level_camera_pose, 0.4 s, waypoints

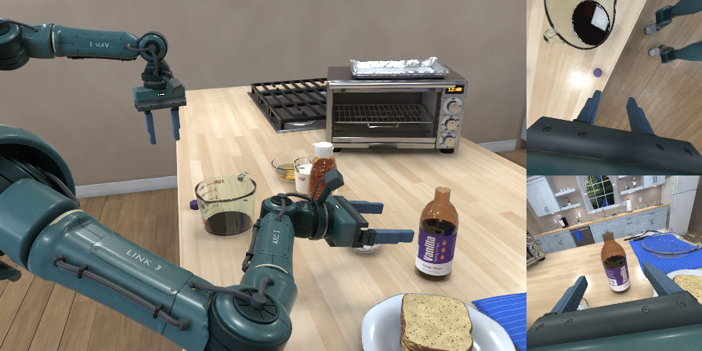R 210 392 702, 96 18 22, 23 -1 -97, 99. L -248 319 1019, 0 100 0, -91 0 -40, 46. Camera 527, -2 39 92, 100 4 0
R553598426596518522523499403099 L438580505500600500409500460046

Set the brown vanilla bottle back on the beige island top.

done
